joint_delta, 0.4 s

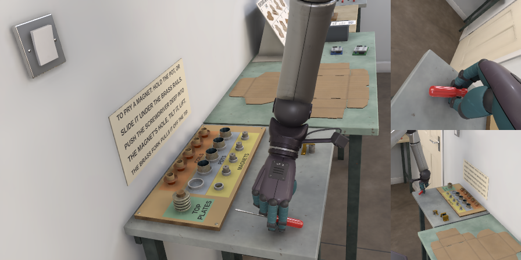R joints -20 63 -14 107 -82 -47 7, 443 166 4, 14 0 -99, -6 100 -1, 0, tips 15 43 123, 23 57 124, 6 56 123, -10 43 57, -22 41 51. Torso joints 788. Base. Camera 242 772 554, 46 -77 -44, -88 -44 -15

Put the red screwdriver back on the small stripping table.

R500500500500500500500503t499495500i500502500m500501500r500500500l500500500 B500500500
